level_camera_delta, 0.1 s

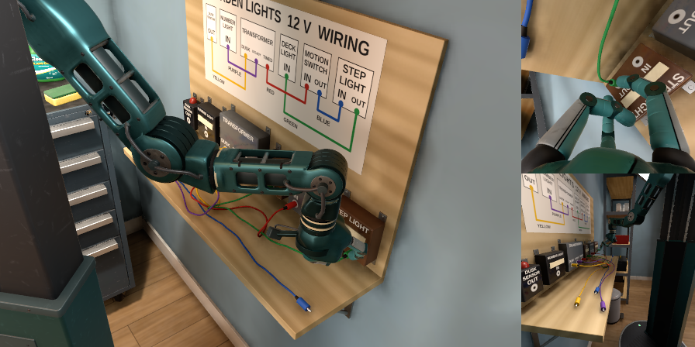R 176 607 632, 44 79 43, 57 -61 55, 35, tips 0 29 106, 21 12 152, -20 12 152. Base. Camera 690, 2 56 83, 100 -3 0

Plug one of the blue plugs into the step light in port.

R477496490500532499499t500500500i500500500m500500500 B500500500
